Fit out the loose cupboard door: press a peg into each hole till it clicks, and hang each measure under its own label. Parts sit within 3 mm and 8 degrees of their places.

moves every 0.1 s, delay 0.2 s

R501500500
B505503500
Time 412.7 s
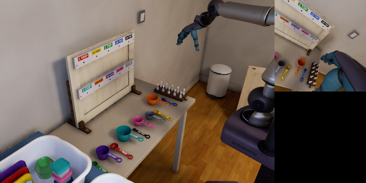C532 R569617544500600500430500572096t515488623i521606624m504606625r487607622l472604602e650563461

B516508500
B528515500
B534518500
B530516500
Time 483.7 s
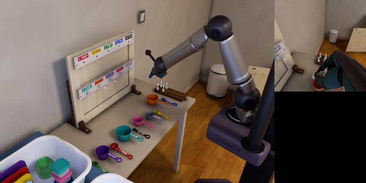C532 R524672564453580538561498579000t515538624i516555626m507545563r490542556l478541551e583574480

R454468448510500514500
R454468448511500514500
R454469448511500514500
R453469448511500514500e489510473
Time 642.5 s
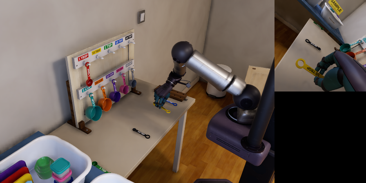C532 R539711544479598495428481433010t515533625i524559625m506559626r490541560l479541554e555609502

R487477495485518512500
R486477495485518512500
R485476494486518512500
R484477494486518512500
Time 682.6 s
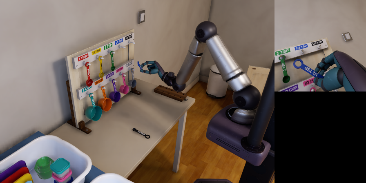C532 R511660567402512513503438578010t515532625i524557626m506557626r490541559l479540554e584591522

R484486497483515514500
R484487498483514514500
R484488499483514514500
R484489500483514514500
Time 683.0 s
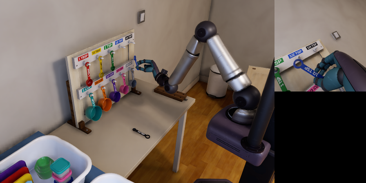C532 R506655567404501528524455586010t515532625i524557626m506557626r490541559l479540554e583590520

R484490501482514513500
R483491503482514513500
R482491505482514512500
R479493508484512510500
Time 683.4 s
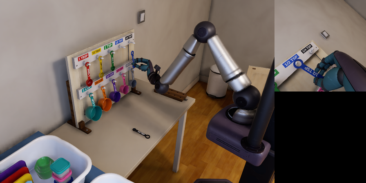C532 R501651567410493543543476587010t515532625i524557626m506557626r490541559l479540554e581591518

R478495511488509508500
R484498509492505505500
hold
hold
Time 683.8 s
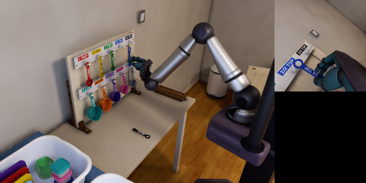C532 R494649570417492556556497583010t515532625i524557626m506557626r490541559l479540554e579592518

R501499501
hold
hold
hold
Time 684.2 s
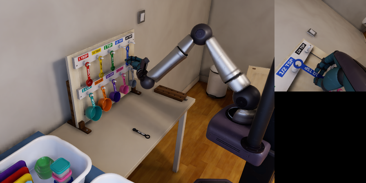C532 R492649571419492558558501582010t515532625i524557626m506557626r490541559l479540554e578593519

hold
R502498501
hold
hold
R502499500
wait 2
R499499504502501499500
R495500507504502499500
R491500510
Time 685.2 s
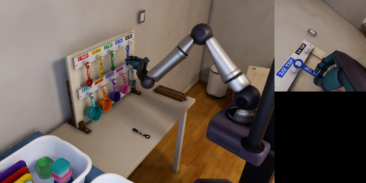C532 R492649572419492558558501582010t515532625i524557626m506557626r490541559l479540554e578593519

R489500510503501499500
R488499510
R488499509
R490499508
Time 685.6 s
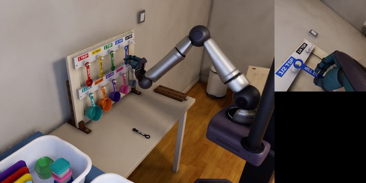C532 R489649574420491559559497581010t515532625i524557626m506557626r490541559l479540554e576596519

R492501507
R495503505
R498504503
R500503501
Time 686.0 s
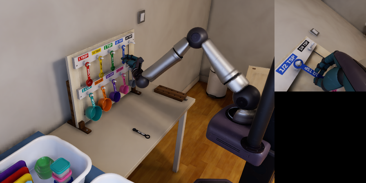C532 R486649577420491559559497581010t515532625i524557626m506557626r490541559l479540554e574598520

hold
hold
hold
Rt500507498m500497499l500500499
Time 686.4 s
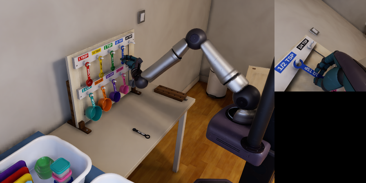C532 R485651578419491559559497581010t515532625i524557626m506557626r490541559l479540554e573600521

Rt500502500i500499500m500499500
Rt500499500i500501500m500501500l500500501
Rt500497500i500503500m500503500l500500501
Rt500495500i500505500m500505500
Rt500492499i500510499m500510499r500500502l500500502
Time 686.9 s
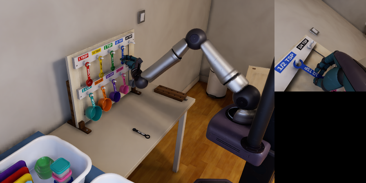C532 R485651578420491559559497581012t515531626i524558626m506557626r490541559l479540554e573600521

Rt500496499r500498503
Rt500500499i500505499r500498503
Ri500501500m500501500r500499503l500500502
hold
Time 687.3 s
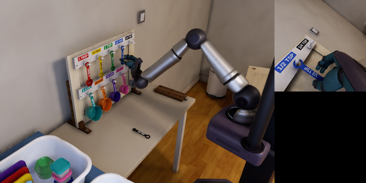C532 R485651578420491559559497581027t515524625i524566625m506566625r491541561l478540556e573600521

Rr500500502
Rr500501502l501499502
R502499500
R504500498
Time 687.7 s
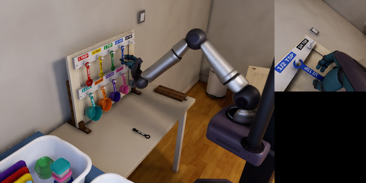C532 R485651578420491559559497581026t515526624i524567625m506567625r491540564l478540558e573600521

R507500497
R511500493
R516500490
R521501485
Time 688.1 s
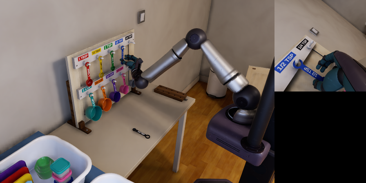C532 R485651577420491559559497581026t515526624i524567625m506567625r491540566l479539560e573599520

R526500483
R525500483
R522499486
R514500490
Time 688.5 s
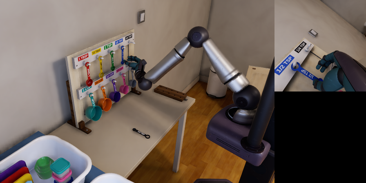C532 R491651573419491559559497581026t515526624i524567625m506567625r491540566l479539560e575596520

hold
R504499498
hold
hold
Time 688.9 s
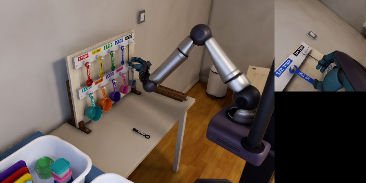C532 R496651570420491559559497581026t515526624i524567625m506567625r491540566l479539560e577594519

hold
Rt500499501i500502501
Rt499491502i498511503m499493496
Rt499478502i496525502m499481478
Rt500469499i494531498m500479462
Rt501471497i494526496m499488460
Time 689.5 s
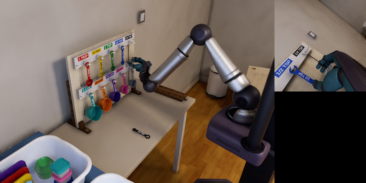C532 R496651570420491559559497581030t515523625i524571627m506566624r491540566l479539560e578594519

Ri497514496m501495473
Rt500492498i497505498m501499488
Rm501499495
hold
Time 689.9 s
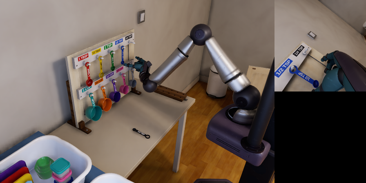C532 R496651570420491559559497581069t515490624i517604624m505545579r491540566l479539560e578594519

hold
R502492499504495497500t500503501i500495502
R502485498508491494500t500512502i500482497
R504483497512487491500t500511501i500483497
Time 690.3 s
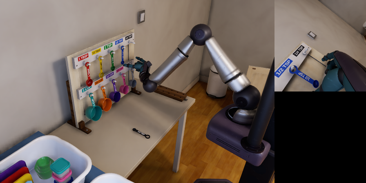C532 R496651570419491559559496581072t515488623i515605624m506544574r491540566l479539560e578594519

R505487495514484489500t500512500i500488493
R505492493515483488500t500509496i501488485
R504496492515482488500t500510490i501489487
R504500490516482488500t501512483i501490491
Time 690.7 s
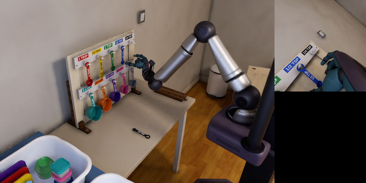C532 R496647568411493546546481587048t515502624i515585619m506544574r491540566l479539560e581590517

R504502489516482488500t501510486i501491498
R505505487516482488500t501511491i501495499
R505507486516482488500t501510497i501495500
R505509484516482488500i500499500
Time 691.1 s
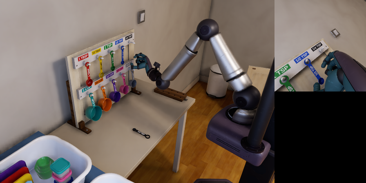C532 R497647564404499527525461589026t516516608i517570608m506544574r491540566l479539560e584587517

R504511483516482488500t500504499i501493498m500500498r499500499l500500499
R505513482515482488500t500499500i500498500m500499500r499500500l500499500
R505514481515481488500t500501500l500500501
R505516480516481488500t500502500i500500501m500500501r500500501l500500501
